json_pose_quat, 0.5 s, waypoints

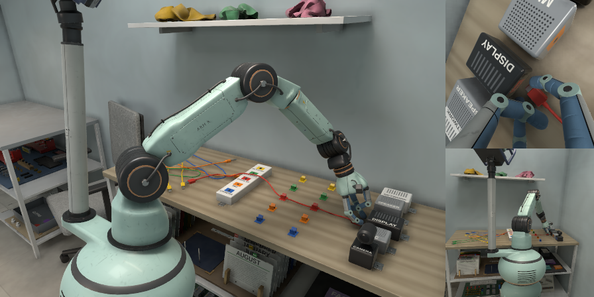R 463 -437 31, -3 -52 -86, -10 85 -51, 36, tips 0 28 103, 22 13 146, -22 12 147. Base. Camera -478 -604 622, 73 57 -37, 60 -80 -3
{"arm": {"position": [0.463, -0.437, 0.031], "rotation": [0.028, 0.046, -0.962, 0.268], "gripper": 0.036, "thumb": [0.000, 0.028, 0.103], "index": [0.022, 0.013, 0.146], "middle": [-0.022, 0.012, 0.147]}, "base": [0.000, 0.000, 0.000]}

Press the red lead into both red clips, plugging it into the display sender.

{"arm": {"position": [0.464, -0.381, 0.050], "rotation": [0.013, -0.011, -0.943, 0.334]}}
